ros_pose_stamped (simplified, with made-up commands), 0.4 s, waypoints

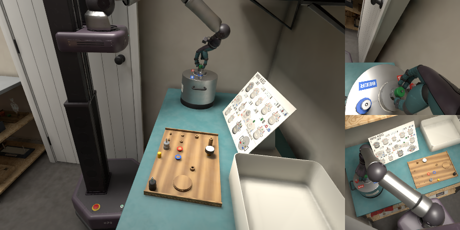R 567 203 1025, 1 0 -100, -57 82 0, 30, tips 15 24 124, 24 69 125, 6 69 125, -9 40 64, -21 39 58. Base. Camera 285 -992 1394, 9 85 -51, 100 -8 4
pose: {position: {x: 0.5668, y: 0.2033, z: 1.0252}, orientation: {x: -0.301, y: 0.954, z: -0.002, w: 0.003}}
gripper: {position: 0.0296}
thumb: {thumb_x: 0.0154, thumb_y: 0.0243, thumb_z: 0.1242}
index: {index_x: 0.0239, index_y: 0.0692, index_z: 0.1251}
middle: {middle_x: 0.0059, middle_y: 0.0686, middle_z: 0.1247}
ring: {ring_x: -0.0095, ring_y: 0.0403, ring_z: 0.0638}
little: {little_x: -0.0211, little_y: 0.0394, little_z: 0.0583}
base: {forward: 0.0000, left: 0.0000, turn_left: 0.000}

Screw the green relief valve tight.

pose: {position: {x: 0.5665, y: 0.2024, z: 1.0245}, orientation: {x: -0.702, y: 0.712, z: 0.000, w: -0.003}}
gripper: {position: 0.0299}
thumb: {thumb_x: 0.0153, thumb_y: 0.0245, thumb_z: 0.1242}
index: {index_x: 0.0239, index_y: 0.0693, index_z: 0.1251}
middle: {middle_x: 0.0059, middle_y: 0.0696, middle_z: 0.1247}
ring: {ring_x: -0.0095, ring_y: 0.0403, ring_z: 0.0649}
little: {little_x: -0.0214, little_y: 0.0394, little_z: 0.0592}
base: {forward: 0.0001, left: -0.0001, turn_left: 0.000}
